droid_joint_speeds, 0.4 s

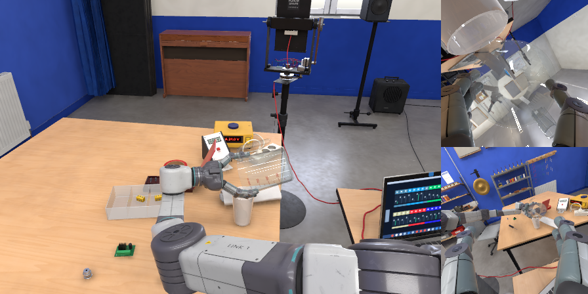R joints 39 39 -20 120 -72 57 -116, 468 -32 395, 12 99 -12, 95 -14 -27, 126, tips 0 -75 146, 12 74 147, -12 74 147. L joints 52 61 -54 52 -14 82 -56, 651 444 192, 36 -93 -8, 77 24 59, 109, tips 0 62 146, 12 -65 147, -12 -62 147. Torso joints 196. Camera -198 423 740, 87 11 -47, 13 -99 0

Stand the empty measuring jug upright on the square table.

[0.00, 0.00, 0.00, 0.00, 0.00, 0.00, 0.00, 0.00, 0.000, 0.000, 0.000, 0.000, 0.000, 0.000, 0.000, 0.000, 0.000, 0.19, 0.30, -0.09, 0.53, -0.56, -0.45, 0.22, 0.25, 0.000, 0.000, 0.000, 0.000, 0.000, 0.000, 0.000, 0.000, 0.000, 0.000]
